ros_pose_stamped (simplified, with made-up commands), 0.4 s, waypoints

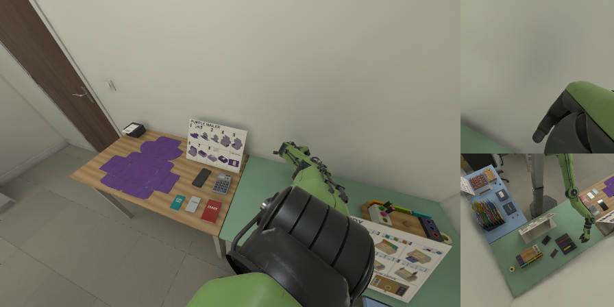R 179 -805 185, -46 -25 -85, 4 -97 25, 13, tips 15 27 125, 15 67 126, 6 43 74, -10 40 66. Base. Head -49 46. Camera 103 -61 870, 46 -52 -72, -75 -66 0
pose: {position: {x: 0.1792, y: -0.8045, z: 0.1854}, orientation: {x: 0.963, y: -0.009, z: -0.237, w: 0.130}}
gripper: {position: 0.0125}
thumb: {thumb_x: 0.0151, thumb_y: 0.0273, thumb_z: 0.1249}
index: {index_x: 0.0149, index_y: 0.0667, index_z: 0.1258}
middle: {middle_x: 0.0063, middle_y: 0.0430, middle_z: 0.0740}
ring: {ring_x: -0.0099, ring_y: 0.0399, ring_z: 0.0657}
base: {forward: 0.0000, left: 0.0000, turn_left: 0.000}
head: {pan: -0.851, tilt: 0.800}

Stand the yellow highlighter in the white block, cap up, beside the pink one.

pose: {position: {x: 0.1244, y: -0.8161, z: 0.1989}, orientation: {x: 0.891, y: 0.148, z: -0.422, w: 0.085}}
gripper: {position: 0.0123}
thumb: {thumb_x: 0.0151, thumb_y: 0.0274, thumb_z: 0.1249}
index: {index_x: 0.0147, index_y: 0.0668, index_z: 0.1257}
middle: {middle_x: 0.0062, middle_y: 0.0431, middle_z: 0.0742}
ring: {ring_x: -0.0099, ring_y: 0.0401, ring_z: 0.0654}
base: {forward: 0.0000, left: 0.0000, turn_left: 0.001}
